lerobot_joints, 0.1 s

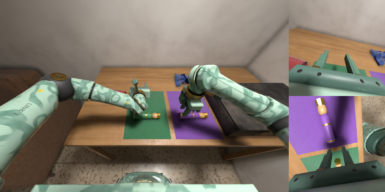R joints 64 44 -58 121 123 -137 29, 421 -199 114, -1 0 -100, -100 0 1, 32. L joints 90 11 -118 94 30 -97 -33, 619 23 102, 96 -1 -29, -1 -100 0, 52. Torso joints 277. Base. Head 0 50. Camera 168 -2 528, 64 0 -77, 0 -100 0
{"right_j1.pos": 64.1, "right_j2.pos": 44.2, "right_j3.pos": -57.5, "right_j4.pos": 121.1, "right_j5.pos": 123.0, "right_j6.pos": -137.1, "right_j7.pos": 28.8, "right_grip.pos": 29, "left_j1.pos": 90.1, "left_j2.pos": 10.7, "left_j3.pos": -118.4, "left_j4.pos": 93.7, "left_j5.pos": 30.4, "left_j6.pos": -96.7, "left_j7.pos": -33.2, "left_grip.pos": 47, "t1.pos": 277.2, "forward.pos": 0.0, "left.pos": 0.0, "turn_left.pos": 0.0, "pan.pos": -0.1, "tilt.pos": 50.0}

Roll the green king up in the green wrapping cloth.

{"right_j1.pos": 64.4, "right_j2.pos": 44.0, "right_j3.pos": -57.8, "right_j4.pos": 121.0, "right_j5.pos": 123.1, "right_j6.pos": -137.2, "right_j7.pos": 29.1, "right_grip.pos": 29, "left_j1.pos": 90.2, "left_j2.pos": 10.9, "left_j3.pos": -118.5, "left_j4.pos": 93.9, "left_j5.pos": 30.2, "left_j6.pos": -96.5, "left_j7.pos": -33.1, "left_grip.pos": 47, "t1.pos": 277.2, "forward.pos": -0.1, "left.pos": -15.4, "turn_left.pos": 0.0, "pan.pos": -0.2, "tilt.pos": 50.0}
